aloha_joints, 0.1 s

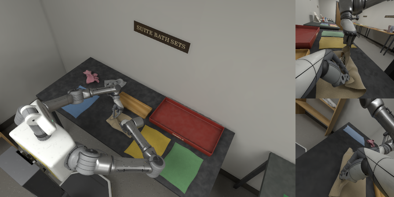R joints 41 54 -59 118 76 -53 -25, 517 -130 63, 0 0 -100, 6 100 0, 0, tips 17 42 136, 18 56 136, 7 48 68, -11 46 61. L joints 61 16 -52 43 110 -93 -46, 588 31 50, -67 2 -74, 3 100 0, 0, tips 18 -44 133, 20 -59 134, 7 -49 67, -11 -47 60. Torso joints 781. Base. Camera -98 -641 1433, 56 30 -77, 53 -85 6
[1.067, 0.277, -0.909, 0.757, 1.917, -1.623, -0.811, 0.00, 0.018, -0.044, 0.133, 0.020, -0.059, 0.134, 0.007, -0.049, 0.067, -0.011, -0.047, 0.060, 0.716, 0.943, -1.033, 2.057, 1.332, -0.929, -0.438, 0.00, 0.017, 0.042, 0.136, 0.018, 0.056, 0.136, 0.007, 0.048, 0.068, -0.011, 0.046, 0.061, 0.781, 0.000, 0.000, 0.000]

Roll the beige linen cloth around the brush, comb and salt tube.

[1.064, 0.283, -0.908, 0.770, 1.919, -1.622, -0.805, 0.00, 0.020, -0.061, 0.126, 0.021, -0.044, 0.127, 0.007, -0.049, 0.067, -0.011, -0.047, 0.060, 0.733, 0.946, -1.031, 2.040, 1.386, -0.940, -0.498, 0.00, 0.021, 0.070, 0.125, 0.022, 0.031, 0.124, 0.007, 0.048, 0.067, -0.011, 0.046, 0.061, 0.781, 0.000, 0.000, 0.000]
